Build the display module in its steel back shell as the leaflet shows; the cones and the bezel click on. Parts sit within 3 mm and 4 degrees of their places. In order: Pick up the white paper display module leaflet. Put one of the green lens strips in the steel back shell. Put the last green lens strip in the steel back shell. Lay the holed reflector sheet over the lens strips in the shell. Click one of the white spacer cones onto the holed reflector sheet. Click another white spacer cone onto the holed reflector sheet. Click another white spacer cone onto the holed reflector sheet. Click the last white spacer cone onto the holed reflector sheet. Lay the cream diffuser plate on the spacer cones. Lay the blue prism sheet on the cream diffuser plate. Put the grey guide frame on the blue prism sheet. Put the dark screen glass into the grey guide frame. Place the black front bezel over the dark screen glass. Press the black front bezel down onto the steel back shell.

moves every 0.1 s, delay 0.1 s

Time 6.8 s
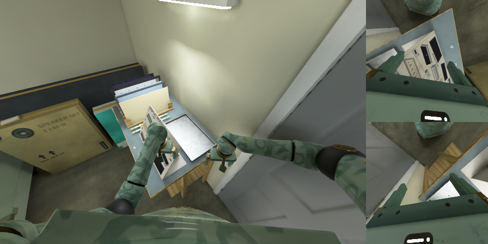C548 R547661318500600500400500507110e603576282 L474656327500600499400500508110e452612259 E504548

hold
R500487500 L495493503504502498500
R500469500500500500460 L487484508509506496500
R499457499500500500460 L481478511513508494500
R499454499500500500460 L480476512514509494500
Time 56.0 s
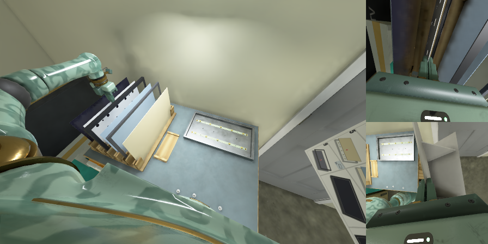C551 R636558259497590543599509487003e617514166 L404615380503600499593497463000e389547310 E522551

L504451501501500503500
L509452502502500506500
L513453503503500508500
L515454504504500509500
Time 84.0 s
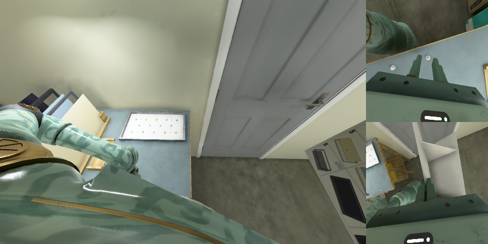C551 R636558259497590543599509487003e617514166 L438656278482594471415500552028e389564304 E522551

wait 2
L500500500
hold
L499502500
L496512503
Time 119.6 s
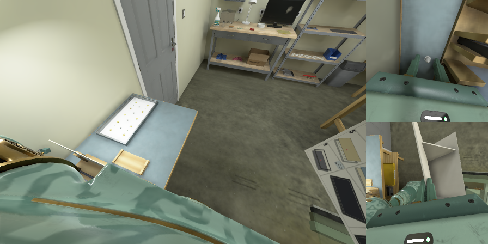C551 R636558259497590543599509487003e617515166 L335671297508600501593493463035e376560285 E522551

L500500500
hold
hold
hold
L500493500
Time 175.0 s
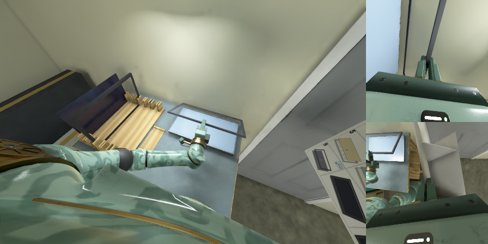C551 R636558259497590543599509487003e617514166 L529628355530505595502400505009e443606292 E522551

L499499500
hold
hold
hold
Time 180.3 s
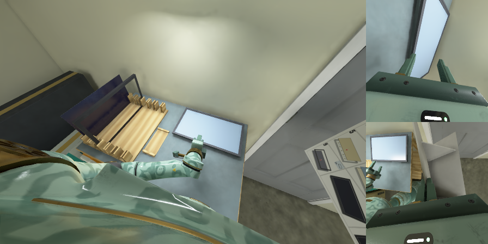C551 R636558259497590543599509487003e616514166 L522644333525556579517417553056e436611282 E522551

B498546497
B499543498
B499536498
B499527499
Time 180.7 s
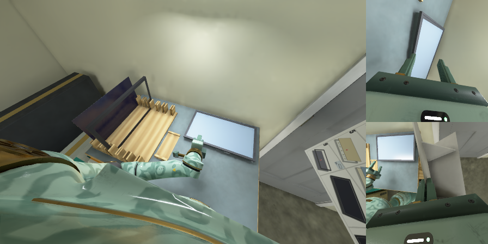C551 R636558259497590543599509487003e617514166 L522644333525556579517417553056e436611281 E522551

B499516499
hold
hold
hold
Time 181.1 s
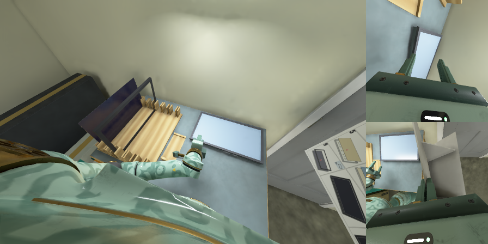C551 R636558259498590543599509487003e618514165 L522644332525556579517417553056e437611281 E522551

hold
hold
hold
hold
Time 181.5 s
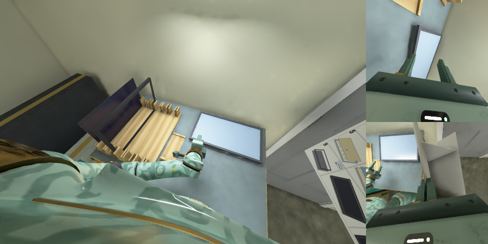C551 R636558259497590543599509487003e617514166 L522644333525556579517417553056e436611281 E522551

hold
L488489503500507501500
L476478507499515503500
L469473510499517504500
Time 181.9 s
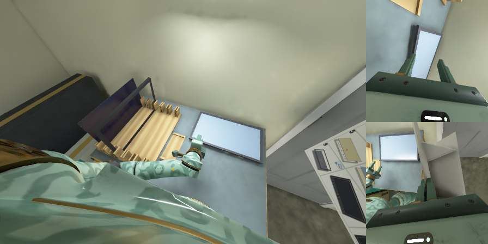C551 R636558259497590543599509487003e616514166 L520642333528556578520417552056e432610283 E522551

L468473512499517505500
L468474514499517507500
L467474515499516508500
L465474517499515509500
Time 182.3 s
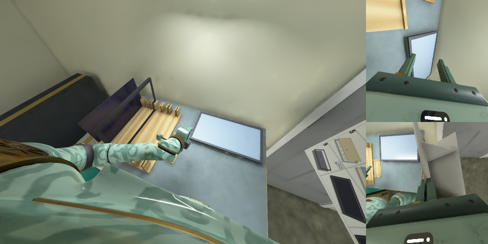C551 R636558259497590543599509487003e617514166 L507631338542560568539420546056e412596295 E522551

L463474519498515509500
L462474520498515510500
L462475520498515510500
L462476520497514511500
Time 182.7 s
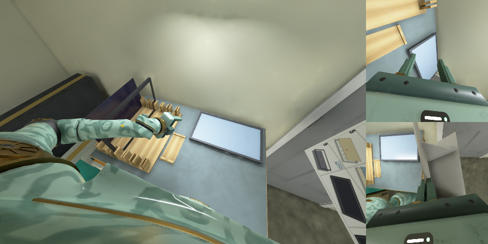C551 R636558259497590543599509487003e617514166 L491620346547568557559428537056e394574303 E522551

L461476521497514511493
L460476521497514511500
L460477521497513511487
L460477521497513511500
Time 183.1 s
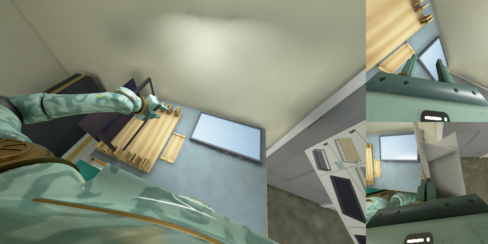C551 R636558259497590543599509487003e617514166 L474609356546577544576440525049e384553303 E522551

L460477521497513511500
L460477520497513511500
L460478519496513511500
L459480519496512512500
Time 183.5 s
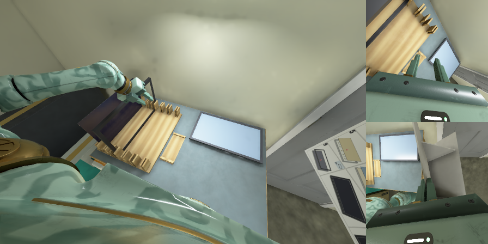C551 R636558259497590543599509487003e617514166 L456599365540586532588455511036e380544300 E522551

L458483520496512512500
L457490520495513512500
L457496519495513512500
L457504518495513512500
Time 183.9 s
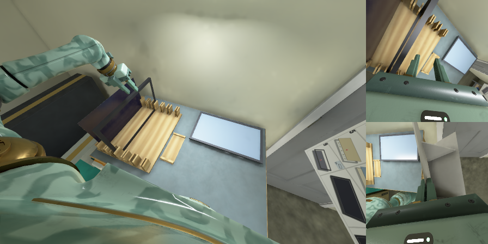C551 R636558259497590543599509487003e617514166 L438591374530593520596471496036e382544303 E522551

L456510517495512512500
L455514516495512512500
L455518514495513512500
L455521511495513511500
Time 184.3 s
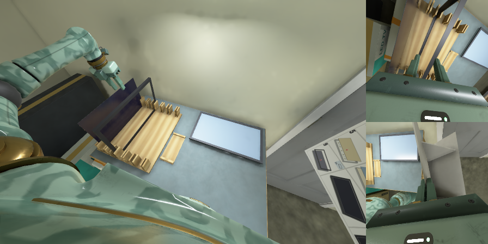C551 R636558259497590543599509487003e617514166 L419594382516598508597486479036e387546309 E522551

L459521508495512510500
L471515505496509507500e511502509
L484509502498504504500
L493504501500501503500
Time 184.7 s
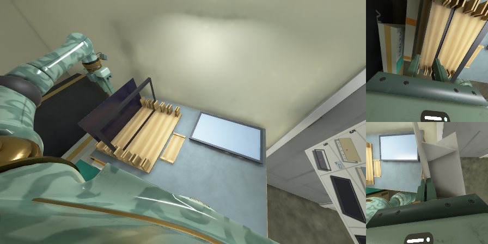C551 R636558259497590543599509487003e617514166 L402602386505600499593495463036e393549314 E522551

hold
hold
L500501499500500500500
L500502499
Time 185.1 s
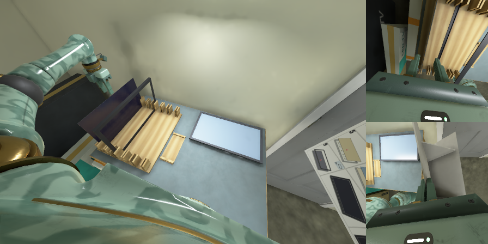C551 R636558259497590543599509487003e617514166 L401603386503600499592497462036e394549315 E522551

L498512500
L497522500
L498525500
L499523500
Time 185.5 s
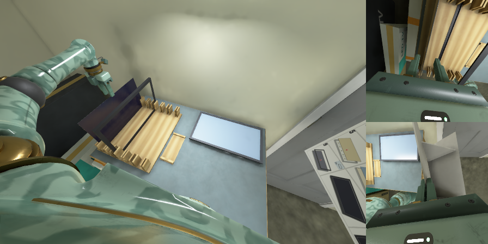C551 R636558259497590543599509487003e617514166 L400608386503600498592497462036e394551315 E522551

L500518499
L500512499
L500506499
hold
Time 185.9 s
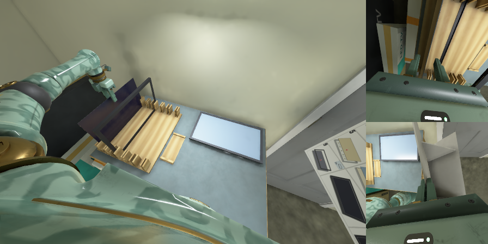C551 R636558259497590543599509487003e617514166 L400617386503600498592497462036e395554315 E522551

hold
L500500500500500500464
hold
hold
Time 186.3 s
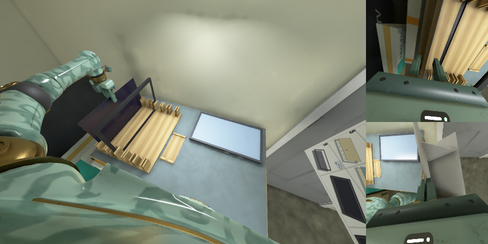C551 R636558259497590543599509487003e617514166 L400617386503600498592497462016e395554315 E522551

hold
L499499500
hold
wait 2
L499486500
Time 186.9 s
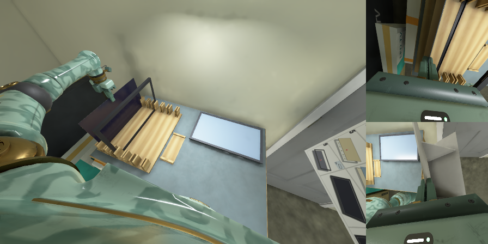C551 R636558259497590543599509487003e617514166 L400617386503600498592496462001e395554315 E522551

L498471500
L498458501
L499451501501500501500
L503449504502500503500
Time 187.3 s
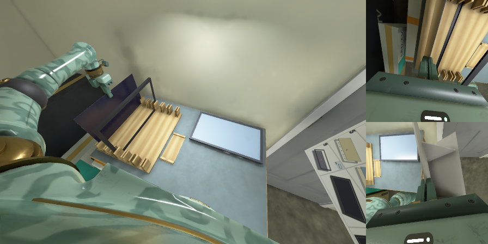C551 R636558259497590543599509487003e617514166 L400607386503600498592496462001e394550314 E522551

L508450507503500505500
L513450509503500507500
L516451510504500507500
L516452511504500507500
